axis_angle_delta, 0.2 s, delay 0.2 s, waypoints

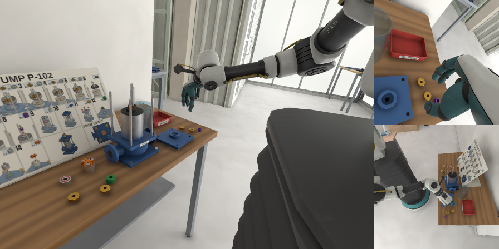R 359 -607 146, 1 -1 -100, 52 -85 1, 43, tips 15 18 124, 23 76 125, 6 75 125, -10 41 65, -21 39 59. Base. Camera 218 204 435, 15 -90 -42, -97 -21 10

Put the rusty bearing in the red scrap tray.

position: 2.7 3.4 3.2; rotation: 0.03 -0.01 1.00 9.4; gripper: 4.3; thumb: 0.0 0.0 0.0; index: 0.0 0.0 0.0; middle: 0.0 0.0 0.0; ring: 0.0 0.0 0.0; little: 0.1 0.0 -0.1
base: 0.0 0.0 0.0
